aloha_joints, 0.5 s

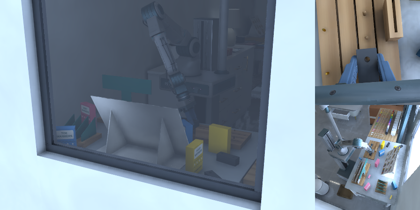R joints 5 53 33 126 -28 3 -54, 401 250 854, -6 42 -91, 99 13 0, 34. Torso joints 611. Base. Camera 2016 1213 1507, -77 -57 -29, -59 81 -1
[0.092, 0.924, 0.582, 2.195, -0.485, 0.054, -0.943, 0.31, 0.611, 0.000, 0.000, 0.000]

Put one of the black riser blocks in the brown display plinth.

[0.074, 0.942, 0.565, 2.184, -0.492, 0.044, -0.948, 0.23, 0.611, 0.000, 0.000, 0.000]
